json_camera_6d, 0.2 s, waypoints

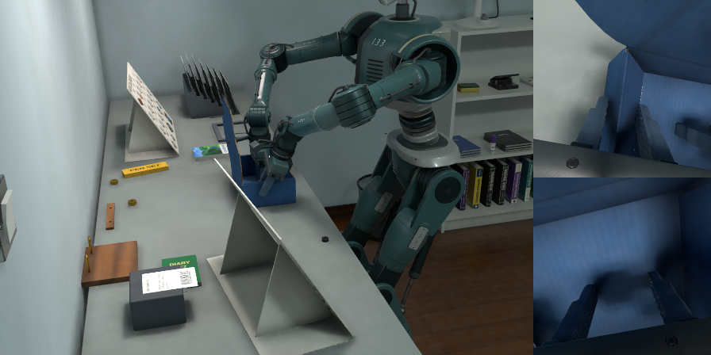R -16 8 1910, 4 92 40, -20 -38 90, 60. L -12 31 1757, -39 79 48, -12 -56 82, 32. Base. Camera 786, -4 -92 -40
{"right": {"position": [-0.016, 0.008, 1.910], "rotation": [-0.979, 0.115, -0.169, -0.200, -0.382, 0.902], "gripper": 0.060}, "left": {"position": [-0.012, 0.031, 1.757], "rotation": [-0.912, -0.265, -0.313, -0.118, -0.559, 0.820], "gripper": 0.032}, "base": [0.000, 0.000, 0.000]}

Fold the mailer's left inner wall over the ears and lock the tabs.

{"right": {"position": [-0.015, 0.019, 1.915], "rotation": [-0.978, 0.121, -0.169, -0.202, -0.366, 0.908], "gripper": 0.060}, "left": {"position": [-0.015, 0.039, 1.759], "rotation": [-0.881, -0.332, -0.336, -0.145, -0.487, 0.862], "gripper": 0.025}, "base": [0.000, 0.000, 0.000]}
